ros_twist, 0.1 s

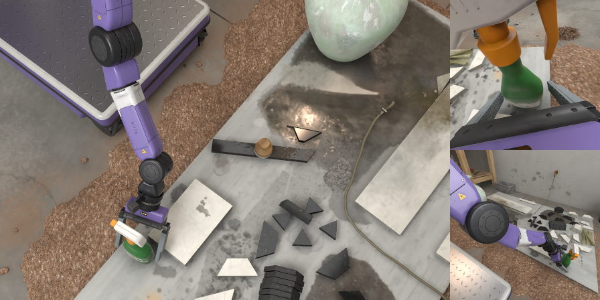R 681 -468 93, 22 -66 -72, -95 -31 0, 110. Camera 1117 -647 1731, -24 32 -92, 79 61 0

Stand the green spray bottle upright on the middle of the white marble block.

twist: {linear: {x: 0.007, y: -0.015, z: -0.012}, angular: {x: 0.00, y: 0.00, z: 0.00}}
gripper: {position: 0.110}
